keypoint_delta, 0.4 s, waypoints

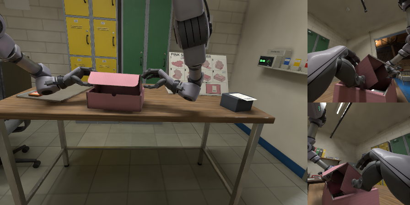R -32 159 756, -95 32 3, -26 -82 52, 37, tips 15 21 124, 23 71 125, 5 75 125, -13 75 121, -34 75 110. L -278 173 769, 96 29 0, -25 82 -51, 35, tips 15 -24 124, 23 -74 126, 5 -73 125, -13 -70 122, -33 -70 110. Base. Camera 1097, 2 33 94, 100 -6 0

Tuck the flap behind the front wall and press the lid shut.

R484440465517524480500522485t500499501i500503500m500500500l500499500 L501501499500496502498503498t500501500i500502500m500501500r500501500l500500500 B500500500
